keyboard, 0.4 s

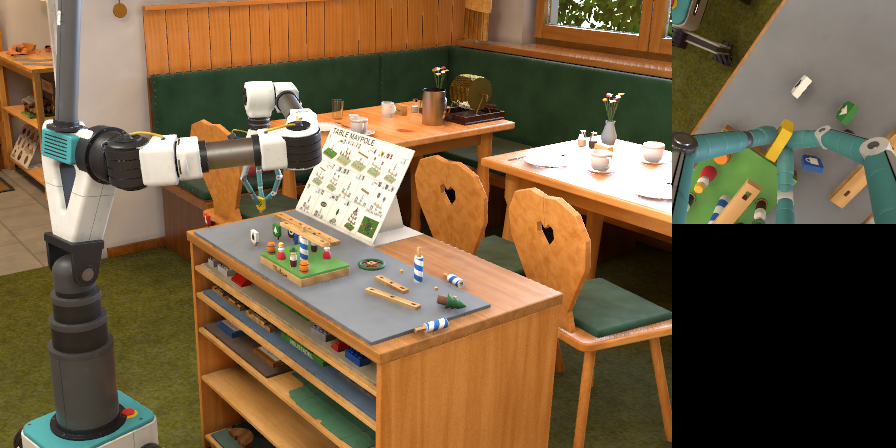R -209 710 2292, 0 100 1, 75 0 67, 7, tips 0 -13 199, 5 5 198, -7 6 198. Base. Camera 1628, 0 32 95, 100 0 0

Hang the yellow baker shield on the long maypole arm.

> d52 f4 s48 e5 x7 middle -1 -1 0
